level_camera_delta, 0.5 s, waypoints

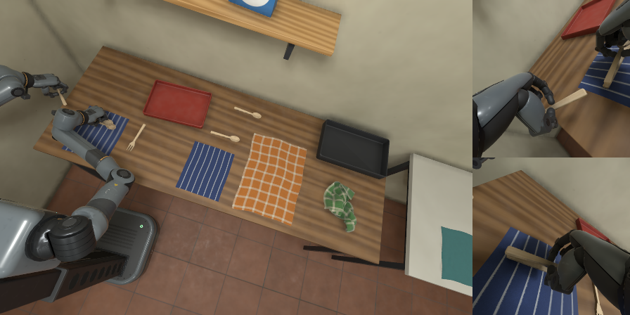R -553 1113 562, 0 100 -1, 50 1 86, 0, tips 17 33 107, 25 54 109, 6 45 65, -13 42 58. L -733 1059 670, 1 100 0, -70 1 -71, 0, tips 17 -33 108, 25 -54 109, 6 -44 65, -13 -42 58. Base. Camera 1146, 11 94 33, 99 -11 0

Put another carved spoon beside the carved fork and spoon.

R500506500501501500499t501504499i500497498m500500500r500499501 L500500500t502496498i500503498m500500500r500500500 B500500500
